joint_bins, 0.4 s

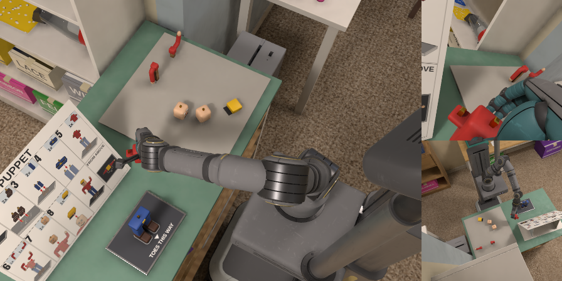R joints -79 32 -63 111 -11 36 91, 499 107 140, 16 11 -98, 57 -82 0, 28, tips 13 20 104, 18 60 105, 3 61 105. Torso joints 569. Base. Camera 124 475 1198, 18 -41 -89, -88 -47 3

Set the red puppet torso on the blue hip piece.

72 73 109 147 84 116 98 35 130 144 121 127 117 124 128 123 125 128 128 128 128
